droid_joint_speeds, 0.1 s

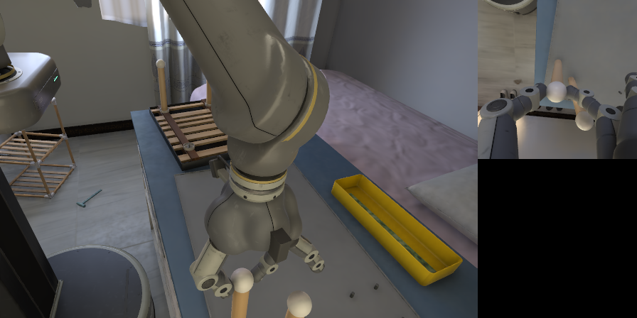R joints 31 47 -22 85 4 61 -88, 499 -450 988, 0 0 -100, 98 22 0, 27, tips 0 -28 175, 30 110 169, 0 22 177, -30 111 168. Torso joints 852. Base. Camera 406 -676 1366, 25 78 -57, 96 -25 7

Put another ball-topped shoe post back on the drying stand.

[-0.07, -0.20, 0.01, 0.07, -0.16, 0.13, -0.13, 0.92, 0.000, 0.000, 0.000, 0.000, -0.024, 0.017, 0.000, 0.000, 0.000, 0.000, -0.024, 0.018, 0.000, 0.000, 0.000, 0.00]
